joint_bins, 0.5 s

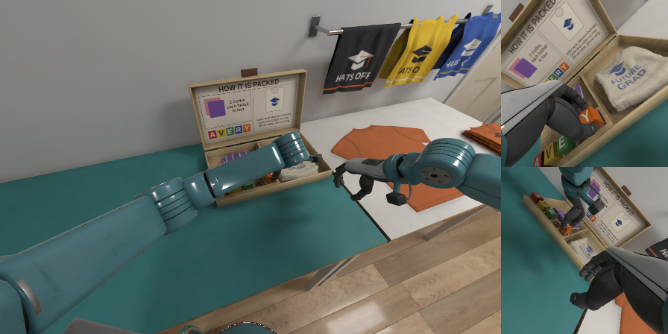R joints 84 58 -87 110 68 -48 19, 519 -201 898, 1 1 -100, 78 62 1, 37, tips 15 21 124, 21 73 125, 4 73 125. L joints 63 -1 -61 73 9 -99 81, 585 17 852, 0 0 -100, -88 -48 0, 27, tips 15 -26 124, 21 -68 125, 4 -69 125. Torso joints 272. Base. Head 10 47. Camera 161 13 1327, 68 12 -73, 17 -99 0

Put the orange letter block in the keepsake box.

128 128 128 128 128 128 128 98 128 128 128 128 128 128 128 128 128 127 128 128 127 127 130 129 33 128 128 128 128 128 128 128 128 128 128 128 128 128 128 128
